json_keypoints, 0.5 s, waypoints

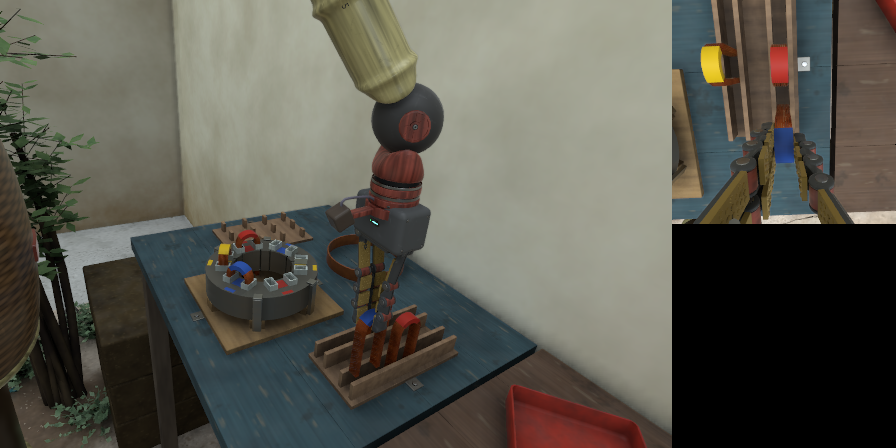R 592 -340 148, 0 0 -100, 0 -100 0, 17. Base. Camera 245 -685 509, 55 72 -42, 82 -56 10
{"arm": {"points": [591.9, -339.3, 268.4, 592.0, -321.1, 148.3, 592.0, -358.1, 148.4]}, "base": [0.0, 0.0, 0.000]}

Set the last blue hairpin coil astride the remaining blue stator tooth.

{"arm": {"points": [598.6, -263.2, 327.7, 601.4, -250.5, 207.6, 594.7, -277.7, 207.8]}}
